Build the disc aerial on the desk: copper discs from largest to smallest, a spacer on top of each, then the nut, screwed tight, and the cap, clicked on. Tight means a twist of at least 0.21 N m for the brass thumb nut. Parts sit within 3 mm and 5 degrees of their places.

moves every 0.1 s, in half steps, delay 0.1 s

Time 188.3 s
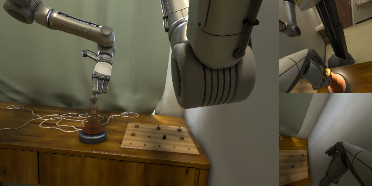C511 R548487395500600500569500573104t509490633i525612635m507613635r489613631e529501319 L461537418484599494473502596023t514477634i517423635m507452570r489455563e388454430

Lt498511500i499489500m499500507r500502507
Lt498511500i500489500m499500506r500501505
Lt498509500i500490500m500501505r500500503
Lm500501503
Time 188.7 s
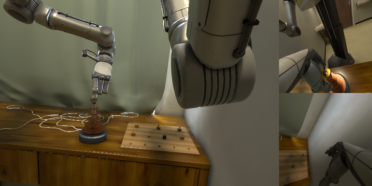C511 R548487395500600500569500573104t509490633i525612635m507613635r489613631e529501319 L461537418484599494473502596043t512490634i516408636m507453578r489457570e388454430

Lm500500502r500500501
hold
hold
L500500498500492500500
L500500498500480500500
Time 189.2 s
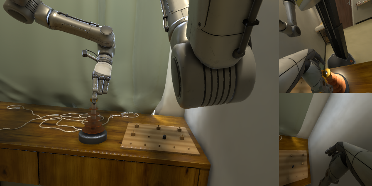C511 R548487395500600500569500573104t509490633i525612635m507613635r489613631e529501319 L461537418484599494472502596047t511493634i516406636m507453580r489457571e387454430

L498500498502474500500
L496498498502472500500
L496498498500472500500
L496500500500474500500
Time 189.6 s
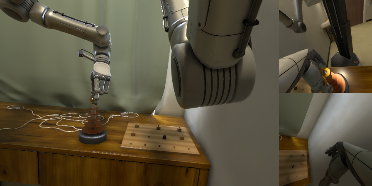C511 R548487395500600500569500573104t509490633i525612635m507613635r489613631e529501319 L460537418485599491454501589047t511493634i516406636m507453580r489457571e382452428

L496500500500474500500
L492498501500472500500
L492498503502472500500
L492500503502474500500
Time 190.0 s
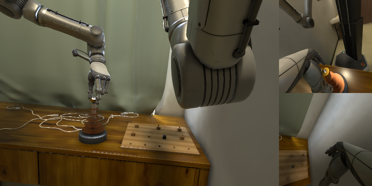C511 R548487395500600500569500573104t509490633i525612635m507613635r489613631e529501319 L459537419487598488437501577047t511493634i516406636m507453580r489457571e377449426

L490498503500474500500
L490498501500474500500
L488500503500474500500e479480492
L488498505502474500500
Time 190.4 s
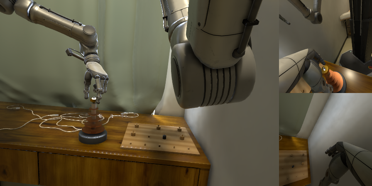C511 R548487395500600500569500573104t509490633i525612635m507613635r489613631e529501319 L457537420489598486423500563047t511493634i516406636m507453580r489457571e372446424

L476498498502478500500
L461498488500486500500
L455498494500492500500
L457500510500492500500i501505500
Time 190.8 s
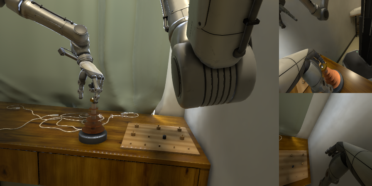C511 R548487395500600500569500573104t509490633i525612635m507613635r489613631e529501319 L451537419491598485414500552050t511493634i516400635m507453580r489457571e366440421

L472500527500492500500i500507500
L490498539500492500500i499507500
L513498537502492500500i498505500
L534498525502492500500i497501500
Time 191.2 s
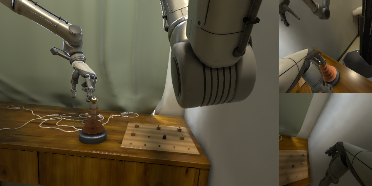C511 R547486395500600500569500573104t509490633i525612635m507613635r489613631e529501319 L446537425492598484411500547046t512493634i518409635m507453580r489457571e365438420

L540498500500492500500i498499500
L538498478500492500500i498495500
L523496462502492500500i500495500
L506496451502492500500i501493500
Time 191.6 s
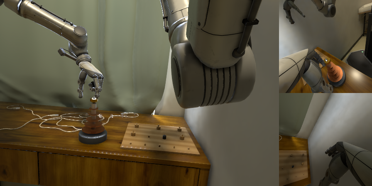C511 R548487395500600500569500573104t509490633i525612635m507613635r489613631e529501319 L454538425493598484409500541045t511493634i514411635m507453580r489457571e367441421

L483498451500494500500i503495500
L464498463500494500500
L456500484500494500500i503504501
L459500508500494500500i501506501
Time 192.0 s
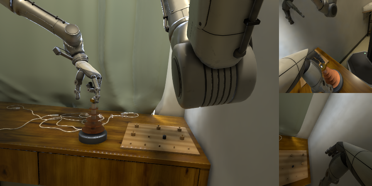C511 R548487395500600500569500573104t509490633i525612635m507613635r489613631e529501319 L450537417494599484406500535050t511493634i517400635m507453580r489457571e362436418

L475500528500492500500i500506501
L493498537500492500500i499504500
L513498535500492500500i498502500
L532498523500492500500
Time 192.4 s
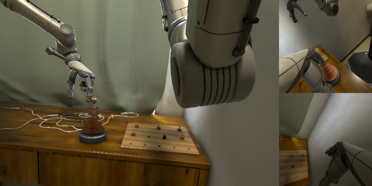C511 R548486395500600500569500573104t509490633i525612635m507613635r489613631e529501319 L446537423495598483405500530045t512493634i518409636m507453580r489457571e361435418

L540498502500492500500i498496500e517516512
L540498480502490502500i498493499
L526498459502492502500i498489499
L509498447500492500500i500489499
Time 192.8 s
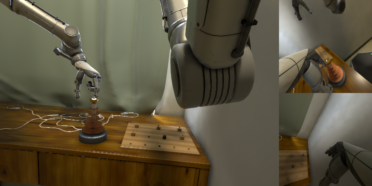C511 R548487395500600500569500573104t509490633i525612635m507613635r489613631e529501319 L453538424496599483403500524045t512493634i515411635m507453580r489457571e363437419

L485498449500492498500i502493500
L464498463500494500500i503500500
L459500486500494500500i502502500
L463500509500492500500i501505501
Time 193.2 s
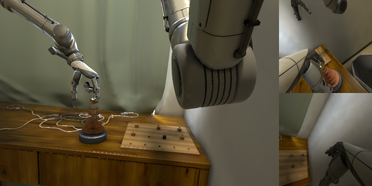C511 R548486394500600500569500573104t509490633i525612635m507613635r489613631e529501319 L449537415497598483402500518051t512493634i516399635m507453580r489457571e359433416

L477500528500492500500i500506501
L494498539500492500500i498507501
L515498535500492500500i498505500
L532498523500492500500i497499500
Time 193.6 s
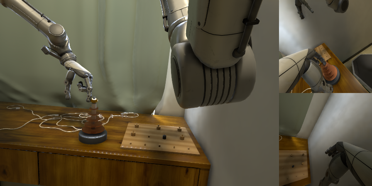C511 R548486395500600500569500573104t509490633i525612635m507613635r489613631e529501319 L445537421498598482401500513046t512493634i518409636m507453580r489457571e359431417

L531498511502492500500i497495499
L518498502i497491499
Li498491499
Li499493500
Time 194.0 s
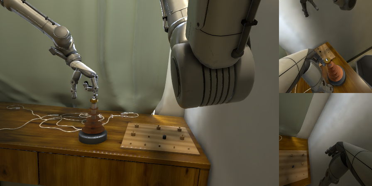C511 R548487395500600500569500573104t509490633i525612635m507613635r489613631e529501319 L450538424499598483400501509047t512493634i515407635m507453580r489457571e360433417

hold
hold
L515500485500498502500i501500500
L527498469500494502500i502502500
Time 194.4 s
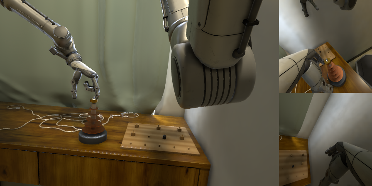C511 R548487395500600500569500573104t509490633i525612635m507613635r489613631e529501319 L450538424499599483400500509049t511493634i514402635m507453580r489457571e360434417

L518498458500492500500i502503500
L501498450500492498500
L480498454500492498500i503505501
L463498469500494500500i503507501
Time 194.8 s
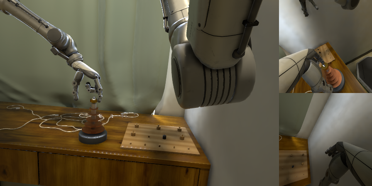C511 R548487395500600500569500573104t509490633i525612635m507613635r489613631e529501319 L453538416500598482400500503050t512493634i515400635m507453580r489457571e357438413

L459498494502494500500i501507501
L465500515500492500500i500507500
L481500530500492500500i499502500
L499498536500492500500
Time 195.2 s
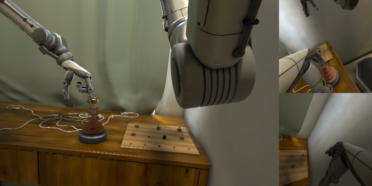C511 R548486395500600500569500573104t509490633i525612635m507613635r489613631e529501319 L445538416501598482400500497046t512493634i518408636m507453580r489457571e354432412

L521496528500492500500i499498500
L534498519502492502500i498495500
L527498512502494500500i498491500
L513498507i499489499
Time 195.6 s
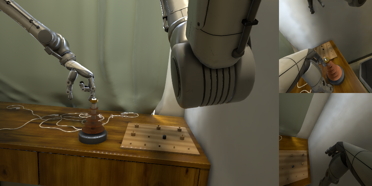C511 R548487395500600500569500573104t509490633i525612635m507613635r489613631e529501319 L449538422502598483400500492044t512493634i516412636m507453580r489457571e356436413

L504496504i500492499
L502498500i500499500
L500498498i501502500
hold
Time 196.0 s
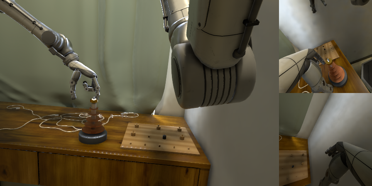C511 R548487395500600500569500573104t509490633i525612635m507613635r489613631e529501319 L450538423502598483400501491049t512493634i516403635m507453580r489457571e356436413

hold
hold
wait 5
L514502477500498502500
L526504457500494502500
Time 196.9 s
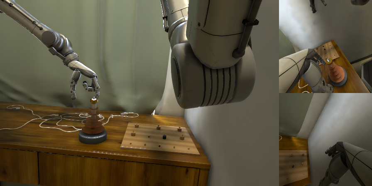C511 R548487395500600500569500573104t509490633i525612635m507613635r489613631e529501319 L450538423502599483400500491048t512493634i517405635m507453580r489457571e356438412

L517502450500492500500
L501498448500492498500
L480498456500492500500i502505501
L463498469500492500500i501507501
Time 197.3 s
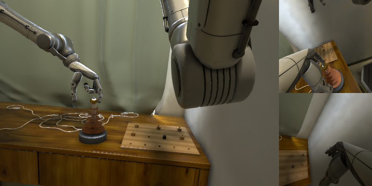C511 R548487395500600500569500573104t509490633i525612635m507613635r489613631e529501319 L453538414503598483401500485050t512493634i516400634m507453580r489457571e350446404

L459500492500492500500i500507501
L463500515500492500500i499508501
L481500532500492500500
L500500538500492500500
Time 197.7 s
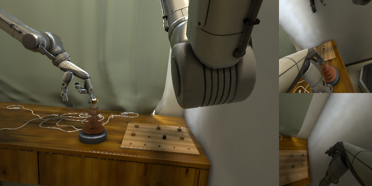C511 R548486395500600500569500573104t509490633i525612635m507613635r489613631e529501319 L445538413504598483402500479046t512493634i518408636m507453580r489457571e347442402

L521498528500492500500i499499500
L536496515500492500500i499495500
L539498492502492502500i499493499
L539498470502492500500i500490499
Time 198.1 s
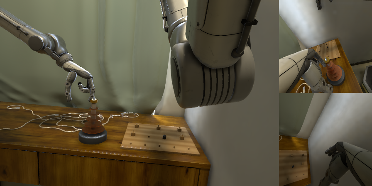C511 R548487395500600500569500573104t509490633i525612635m507613635r489613631e529501319 L450538420505598483404500474043t512493634i515414636m507453580r489457571e349448402

L524498454500492500500i501489499
L505498447500492500500i503493500
L482496455500494500500i503502501
L463498471500496500500i502504501
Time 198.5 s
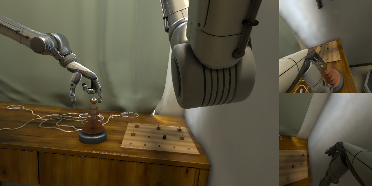C511 R548487395500600500569500573104t509490633i525612635m507613635r489613631e529501319 L454538411506598484406500467050t512493634i516400635m507453580r489457571e346456393

L459500496i500506501
L466500519500498500500i499505500
L481500536i498504500
L500500542i498501500
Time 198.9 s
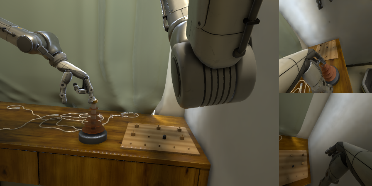C511 R548486395500600500569500573104t509490633i525612635m507613635r489613631e529501319 L446538412506598484406500466047t512493634i519407636m507453580r489457571e343449393

L519500536i497498500
L534498521i497494499
L538496502i498491499
L533496487i500490499
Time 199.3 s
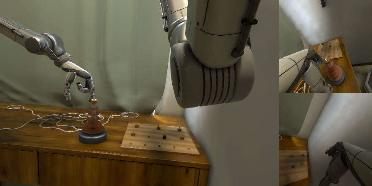C511 R548487395500600500569500573104t509490633i525612635m507613635r489613631e529501319 L450538419506598483406500465045t512493634i515411635m507453580r489457571e347452398

L526496476i501492500
L518496472i502496500
L507498469i503500501
L499498470i502503500
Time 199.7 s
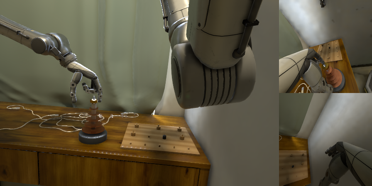C511 R548487395500600500569500573104t509490633i525612635m507613635r489613631e529501319 L454538415506598484406500465050t511493634i515400635m507453580r489457571e348457396

L492498475i501505501
L484498477i500504500
L478500482i500504500
L473500490i499506500
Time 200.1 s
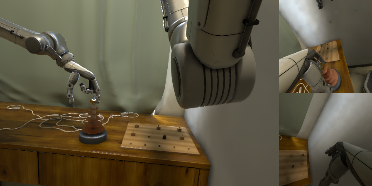C511 R548487395500600500569500573104t509490633i525612635m507613635r489613631e529501319 L452538410506598484406500465049t512493634i517403635m507453580r489457571e345457392

L474498500
L477498508
L479498516
L484498522
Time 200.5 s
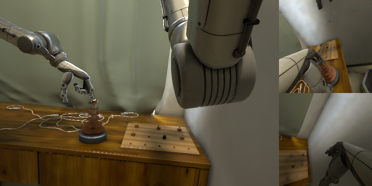C511 R548487395500600500569500573104t509490633i525612635m507613635r489613631e529501319 L447538410506598484406500466046t512493634i516407635m507453580r489457571e343451392

L494498523
L502498524i499498500
L510498521i500498500
L518498516i500496500
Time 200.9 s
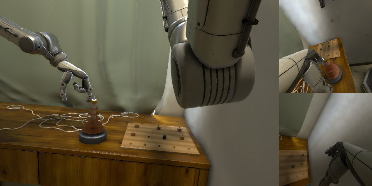C511 R548487395500600500569500573104t509490633i525612635m507613635r489613631e529501319 L446538416506598484406500465045t512493634i516409635m507453580r489457571e344448396

L523498510i500495500
L525498506t500499500i500501500
L519498506t501495500i501504500
L515498509t501492500i501505500
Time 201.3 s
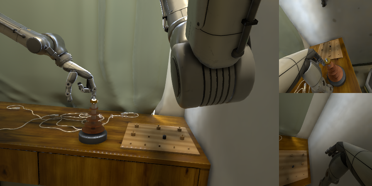C511 R548487395500600500569500573104t509490633i525612635m507613635r489613631e529501319 L450538419506598484406500465044t512492634i515412635m507453580r489457571e347451398

L524498500502502500500t502490500i501505500
L533500491502502498500t501491500i500505500
L525500490500502498500t500501500i501502500
Lt499499500i501507499m500500498r500500499
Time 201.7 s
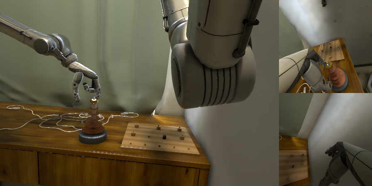C511 R548487395500600500569500573104t509490633i525612635m507613635r489613631e529501319 L455539420507598484406501466031t513481634i516417635m507453580r489457571e350455400

L501498494t500494499i502511498m500500496r500500497
Lt500489499i502513498r500500497
Lt500488499i502516498m500500497r500500497
L507498491t500491499i502516498m500500497r500500497
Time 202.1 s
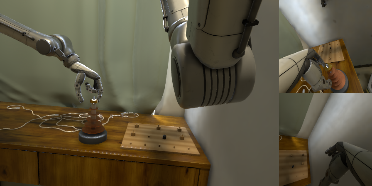C511 R548487395500600500569500573104t509490633i525612635m507613635r489613631e529501319 L456539420507598484406501466023t514475633i516420635m507453576r489457568e350456400

L525500486500502500500t499506501i500499501m500500502r500500504
L531500483i500496501m500500502
L519500486500502498500i501494501m500499504r500500504
Li500498500m500500502
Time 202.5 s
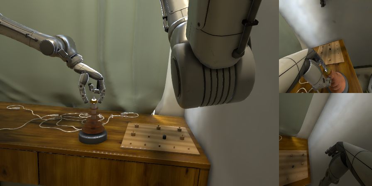C511 R548487395500600500569500573104t509490633i525612635m507613635r489613631e529501319 L461539418507598484406501467025t514478634i516420636m507453577r489457571e353460400

Lm500500502
Lm500501502
hold
Lm500500501
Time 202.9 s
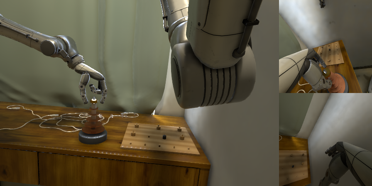C511 R548487395500600500569500573104t509490633i525612635m507613635r489613631e529501319 L461539418507598484406502467027t514480634i516419636m507453580r489457571e353460400

hold
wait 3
L500498498500504500500t500499500i500502500
L500496498500510500500t501495500i500505500
L502496498502516500500i500505500
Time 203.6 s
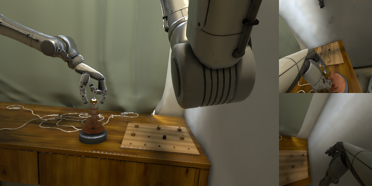C511 R548487395500600500569500573104t509490633i525612635m507613635r489613631e529501319 L461539418507598484404502471025t514478634i516421636m507453580r489457571e353458402

L502496498502518502500t500495499i500505499
L502496498500516502500t501485497i502516496m500500497r500500497
L500496498500512500500t500501500i500501500m500499500r501500500
Lt500494499i501506499m500500499r500500499
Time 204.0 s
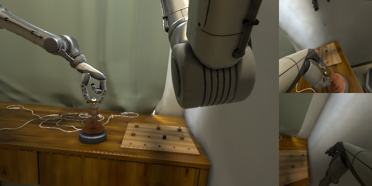C511 R548487395500600500569500573104t509490633i525612635m507613635r489613631e529501319 L461539418504599484402501482014t515471633i517430634m507453578r489457570e356453408

L500496498500502500500t500504501i499494501m500500502r500500502
hold
Lt500497500i500502500m500500501r500500501
Lt502479495i503520495m500500497r500499497
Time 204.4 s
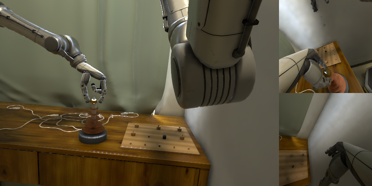C511 R548487395500600500569500573104t509490633i525612635m507613635r489613631e529501319 L461538418504599483401501483018t515473634i517426635m507453580r489457572e356452408

L500498496t504466488i505533488r500500497
Lt500495499i499501500m500500501r500500501
Lt501482495i502515496m500500499r500500499
Lt503468487i505528488m500500497r500500497
Lt504463484i506533484r500500497
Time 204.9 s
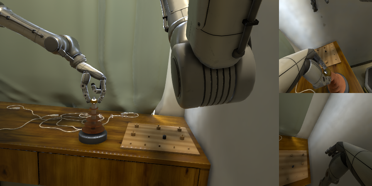C511 R548487395500600500569500573104t509490633i525612635m507613635r489613631e529501319 L461538418504599484401501483011t515469634i517431635m507453578r489456569e356452408

Lt504462484i504535483m500500497r500500497
Lt504463484m500500497r500500497
Lt505463484i504534484m500500497
Lt505462484m500500497r500499497
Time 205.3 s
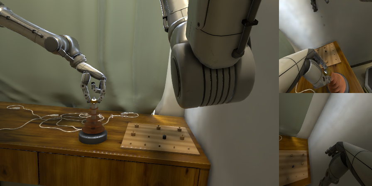C511 R548487395500600500569500573104t509490633i525612635m507613635r489613631e529501319 L461538418504599484401501483010t515469634i518432635m507453573r489456565e356452408

Lt505462483m500500497r500499497
Lt505462483m500500497
L502498496500502500500t505462483m500499497r500499498
L502498496500514500500t504462484
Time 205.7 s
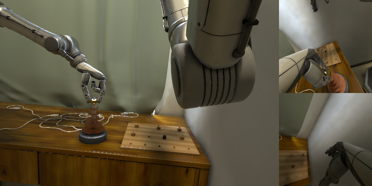C511 R548487395500600500569500573104t509490633i525612635m507613635r489613631e529501319 L461538418504599483401501483010t515469634i517431635m507453569r489455562e356452409

L502498496500526500500t504462484m500499499r500499499
L502498498500532500500t504463484r500499499
L502498498500534500500t504462484
L502498498500532500500t504462484
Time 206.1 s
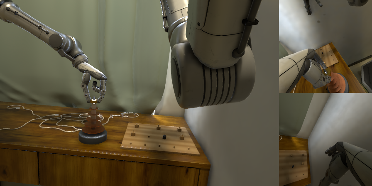C511 R548487395500600500569500573104t509490633i525612635m507613635r489613631e529501319 L461538418501599483400501503011t515469634i516431634m507452568r489454560e363442418

L502498498500532500500t504462484
L502498498500534500500t504463484
L502498496500534502500t504463484
L502498496500534502500t504463484
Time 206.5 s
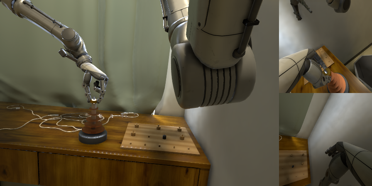C511 R548487395500600500569500573104t509490633i525612635m507613635r489613631e529501319 L461538418497599484404501526011t515468634i516431635m507452568r489454560e369439423

L502498496498534500500t504463484
L502498496498534500500t504463484
L502498496500534500500t504463484
L502498496500534500500t504463484
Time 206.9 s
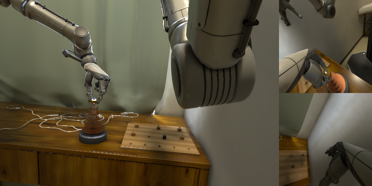C511 R548487395500600500569500573104t509490633i525612635m507613635r489613631e529501319 L461538418493598484413502550011t515468634i516431635m507452568r489454560e374442426

L502498496500532502500t504463484
L502498496500520502500t503463484
L502498496500508500500t503463484
Lt503463484
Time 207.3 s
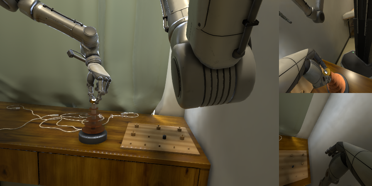C511 R548487395500600500569500573104t509490633i525612635m507613635r489613631e529501319 L461538418490598486424501565011t515468634i516431635m507452568r489454560e377444427

Lt503463484
Lt503463484
L500498498500508500500t503463484
L500498498500516500500t503463484
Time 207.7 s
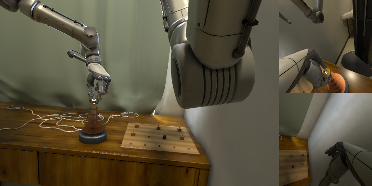C511 R548487395500600500569500573104t509490633i525612635m507613635r489613631e529501319 L461538418490598486425502566011t515468634i516431635m507452568r489454560e377444427

L502498496500518500500t503463484i507535483
L502498496500518500500t503463484
L500498498500512500500t503463484
Lt503463484
